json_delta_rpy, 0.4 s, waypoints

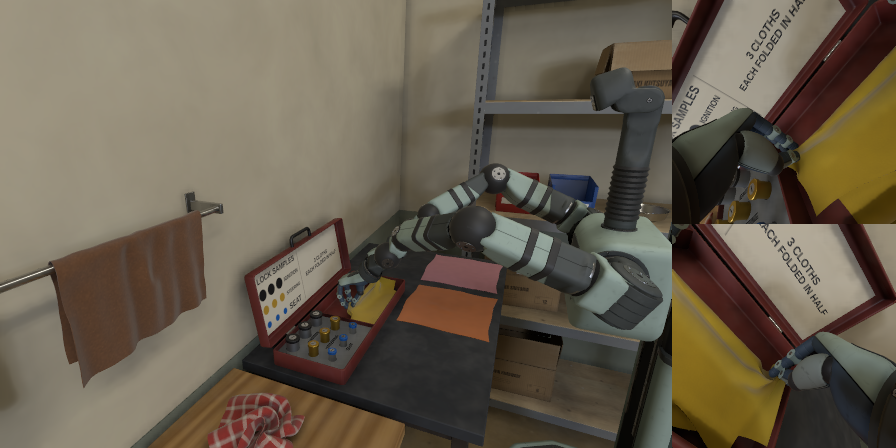R 666 -65 63, 10 0 -99, 99 1 10, 0, tips 7 44 101, 17 35 103, 3 57 104, -11 43 102. L 671 127 60, 10 1 -100, -100 0 -10, 0, tips 11 -29 104, 17 -38 104, 4 -44 104, -11 -39 103. Base. Camera 268 1049 616, 41 -86 -30, -90 -43 -2

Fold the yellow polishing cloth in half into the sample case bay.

{"right": {"position": {"x": 3.3, "y": -0.7, "z": -2.9}, "rotation": {"roll": 0.2, "pitch": 0.6, "yaw": -0.3}, "grip": 0.01, "thumb": {"thumb_x": 7.0, "thumb_y": 11.2, "thumb_z": -5.5}, "index": {"index_x": -1.4, "index_y": -8.6, "index_z": -4.7}, "middle": {"middle_x": 0.1, "middle_y": -3.4, "middle_z": -1.1}, "ring": {"ring_x": 0.0, "ring_y": 0.1, "ring_z": 0.1}}, "left": {"position": {"x": 2.7, "y": 0.0, "z": -2.9}, "grip": 0.01, "thumb": {"thumb_x": 3.9, "thumb_y": -24.8, "thumb_z": -11.7}, "index": {"index_x": -1.9, "index_y": 15.4, "index_z": -8.0}, "middle": {"middle_x": 0.0, "middle_y": 5.0, "middle_z": -2.6}, "ring": {"ring_x": 0.6, "ring_y": 0.8, "ring_z": -0.6}}, "base": {"forward": -0.1, "left": 0.2, "turn_left": 0.0}}
